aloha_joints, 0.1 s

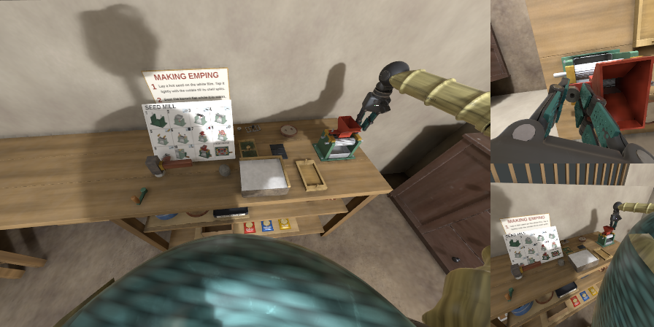R joints 101 52 76 77 97 88 -146, 864 -452 183, -1 -1 -100, 18 98 -1, 22. Torso joints 631. Camera 126 10 675, 63 10 -77, 15 -99 0
[1.763, 0.909, 1.334, 1.342, 1.700, 1.529, -2.543, 0.19, 0.631]

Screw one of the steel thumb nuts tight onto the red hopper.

[1.759, 0.907, 1.332, 1.343, 1.698, 1.523, -2.541, 0.00, 0.631]
